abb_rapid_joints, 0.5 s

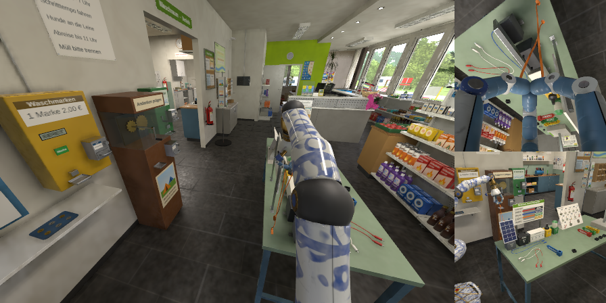R joints 6 26 -4 53 -7 93 -27, 575 -118 1202, 13 -18 -97, 96 28 7, 0, tips 0 -8 133, 7 4 133, -8 4 133. Torso joints 498. Base. Camera 32 150 1553, 90 -1 -45, -1 -100 0
MoveAbsJ [6.2,25.7,-4.4,52.6,-7.1,92.6,-26.7], vmax, fine, tool0;
g_MoveTo 0.2;
Set_thumb [0.0,-7.9,133.4];
Set_index [6.6,4.3,133.4];
Set_middle [-7.8,3.5,133.3];
Set_torso [498.0];
Set_base [0.0,0.0,0.0];

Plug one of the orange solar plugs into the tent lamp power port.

MoveAbsJ [6.1,25.1,-4.2,55.0,-7.2,90.8,-26.4], vmax, fine, tool0;
g_MoveTo 0.0;
Set_thumb [0.0,-0.2,127.8];
Set_index [-3.5,-2.1,125.2];
Set_middle [3.3,-2.5,125.0];
Set_torso [548.6];
Set_base [0.1,0.2,0.0];
